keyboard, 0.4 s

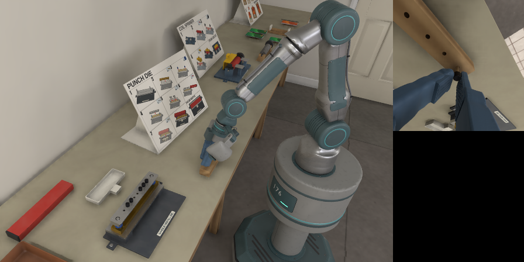R 79 764 841, -29 95 -11, 20 -5 -98, 10. Base. Camera 820, 4 60 80, 100 -6 0

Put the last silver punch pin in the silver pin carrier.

> r21 x10
